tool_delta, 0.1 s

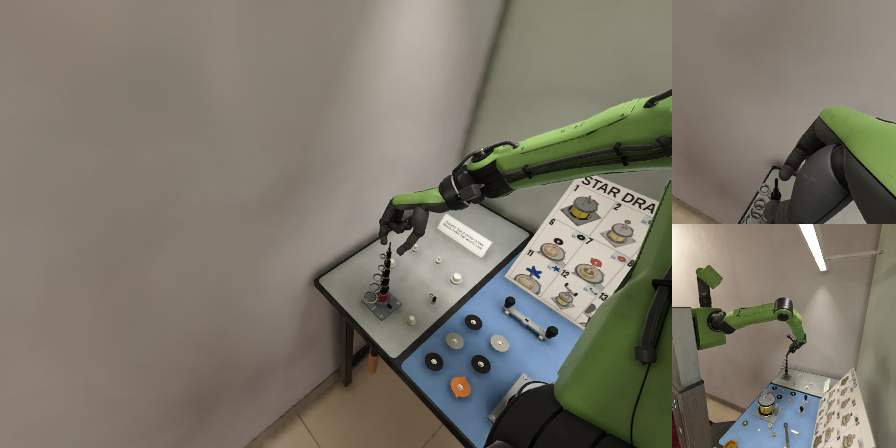R 105 483 435, -34 87 -37, -74 0 68, 12, tips 15 28 124, 15 66 125, 7 44 75, -10 40 66. Base. Head -27 44. Camera 693, -1 70 71, 100 2 0

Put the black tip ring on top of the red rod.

R500500500500500500503t499498500i500502500m500500500r500500500 B500500500
